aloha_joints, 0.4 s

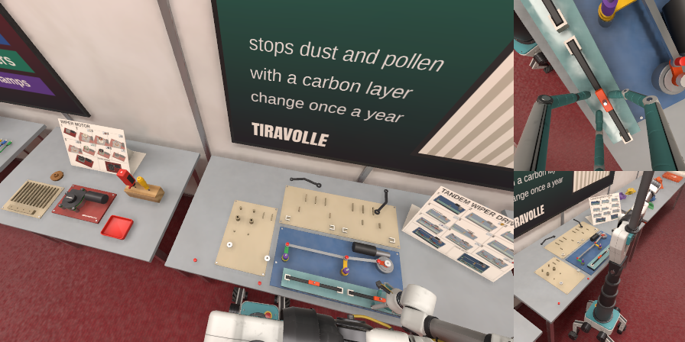R joints 4 112 -76 133 34 -26 129, 188 -504 51, 5 -1 -100, 43 -90 3, 40, tips 0 -26 200, 23 13 200, -23 13 199. Torso joints 476. Base. Camera 44 -3 1179, 55 8 -83, 13 -99 -1
[0.073, 1.949, -1.324, 2.329, 0.587, -0.453, 2.249, 0.23, 0.000, -0.026, 0.200, 0.023, 0.013, 0.200, -0.023, 0.013, 0.199, 0.476, 0.000, 0.000, 0.000]

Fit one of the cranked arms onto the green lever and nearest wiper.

[0.062, 2.030, -1.296, 2.383, 0.638, -0.431, 2.226, 0.18, 0.000, -0.024, 0.200, 0.021, 0.012, 0.200, -0.021, 0.012, 0.199, 0.476, 0.000, 0.000, 0.000]
